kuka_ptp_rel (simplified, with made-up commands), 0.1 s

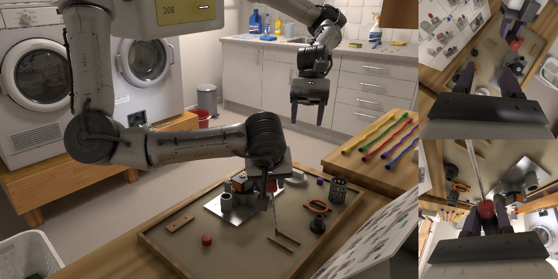R joints 25 23 -47 94 62 -84 -86, 423 -67 170, -19 46 -87, -78 -60 -14, 31. L joints 49 51 -84 123 44 -40 -165, 410 100 272, 31 -62 -72, -89 -45 0, 52. Torso joints 748. Base. Camera 761 -579 570, -65 62 -43, 70 71 -4

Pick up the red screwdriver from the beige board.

R: PTP_REL {A1 0.46, A2 -2.42, A3 1.18, A4 -0.89, A5 1.01, A6 -0.39, A7 5.02}
R: GRIP(0.0)
L: PTP_REL {A1 2.94, A2 -0.68, A3 -2.72, A4 -0.34, A5 1.35, A6 1.28, A7 -0.56}
